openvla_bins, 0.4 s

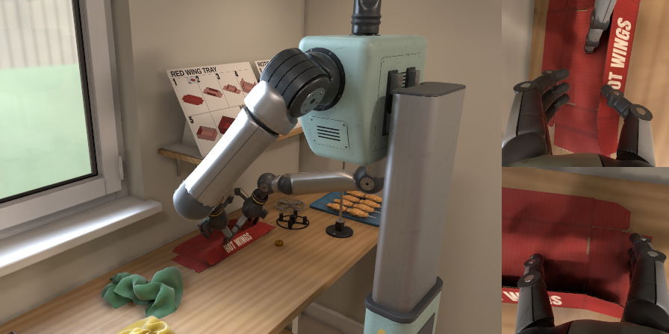R -38 227 1682, -42 72 55, 48 -33 81, 126, tips 0 -77 144, 23 73 147, 0 74 146, -23 77 145. L -114 238 1540, 3 65 76, 79 45 -42, 49, tips 0 35 145, 23 -33 146, 0 -33 146, -23 -33 146. Base. Camera 757, 0 -95 -31

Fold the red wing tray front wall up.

128 128 128 128 128 128 255 128 128 128 128 128 128 128 128 128 128 128 128 128 109 130 137 112 101 90 128 129 128 128 128 128 128 128 128 128 128 128 128 128 128
